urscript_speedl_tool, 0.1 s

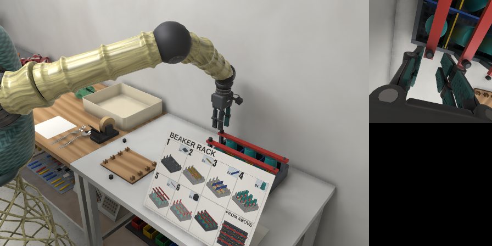R 173 767 1331, 0 100 0, -65 0 -76, 34. Camera 926, 1 50 87, 100 -2 0

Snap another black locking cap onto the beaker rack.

speedl(in_tool([-0.181, 0.106, -0.031, 0.00, 0.00, 0.00]), a=5)
rq_move(177)
